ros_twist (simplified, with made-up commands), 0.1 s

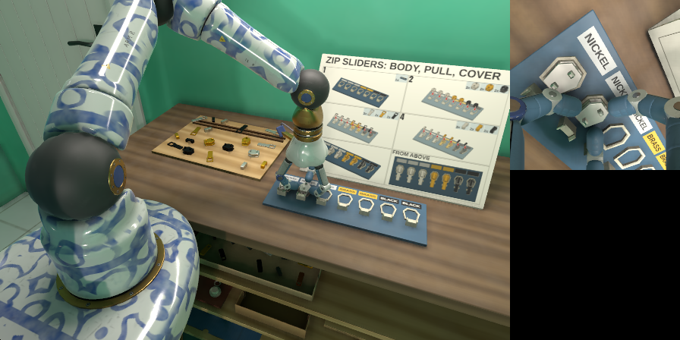R 447 -209 18, 9 -1 -100, 46 -89 6, 31, tips 0 -23 132, 20 11 132, -21 12 132. Base. Camera -166 -344 496, 76 33 -57, 39 -92 -2

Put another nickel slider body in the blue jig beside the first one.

twist: {linear: {x: -0.001, y: -0.002, z: 0.021}, angular: {x: 0.00, y: 0.00, z: 0.00}}
gripper: {position: 0.032}
thumb: {thumb_x: 0.000, thumb_y: 0.000, thumb_z: 0.000}
index: {index_x: 0.000, index_y: 0.000, index_z: 0.000}
middle: {middle_x: 0.000, middle_y: 0.000, middle_z: 0.000}
cmd_vel: {linear: {x: 0.000, y: 0.000}, angular: {z: 0.00}}
